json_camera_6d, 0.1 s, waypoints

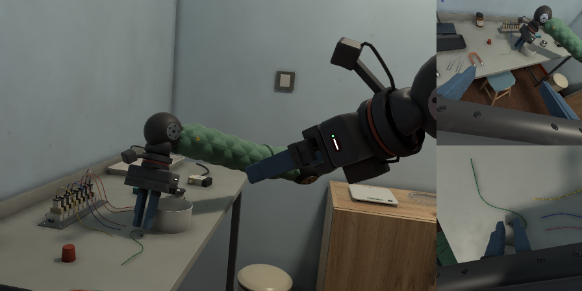R -167 170 878, -20 97 -14, -92 -13 38, 16. L 87 22 495, -61 31 73, 72 -15 67, 110. Camera 366, 7 -98 -18
{"right": {"position": [-0.167, 0.170, 0.878], "rotation": [-0.349, -0.207, -0.914, -0.916, -0.132, 0.380], "gripper": 0.016}, "left": {"position": [0.087, 0.022, 0.495], "rotation": [-0.320, -0.938, 0.133, 0.723, -0.151, 0.674], "gripper": 0.110}}

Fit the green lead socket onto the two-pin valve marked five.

{"right": {"position": [-0.170, 0.181, 0.874], "rotation": [-0.348, -0.207, -0.914, -0.916, -0.133, 0.379], "gripper": 0.016}, "left": {"position": [0.087, 0.022, 0.495], "rotation": [-0.319, -0.938, 0.134, 0.723, -0.150, 0.674], "gripper": 0.110}}
